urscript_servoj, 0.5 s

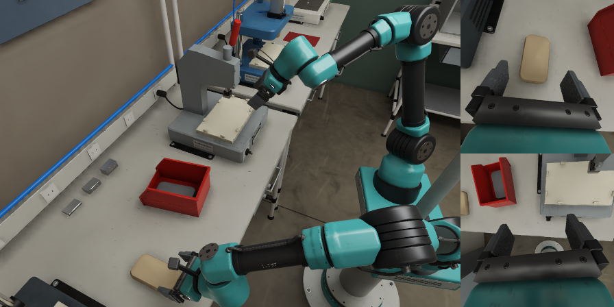R joints -32 19 99 -48 50 -121, 631 -83 341, 58 -2 -81, -8 -100 -3, 94. L joints 15 36 77 48 19 100, 785 437 99, 82 -22 -53, -26 -97 0, 94. Camera 585 726 910, 11 -68 -72, -99 -16 0
servoj([-0.5648, 0.3361, 1.7249, -0.8354, 0.8666, -2.1149]) # right
rq_move(1) # right
servoj([0.2643, 0.6353, 1.3426, 0.8382, 0.3246, 1.7450]) # left
rq_move(0) # left

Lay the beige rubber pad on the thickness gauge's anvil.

servoj([-0.5710, 0.1001, 1.8523, -0.7746, 0.9561, -2.2148]) # right
rq_move(0) # right
servoj([0.2641, 0.6354, 1.3426, 0.8375, 0.3237, 1.7455]) # left
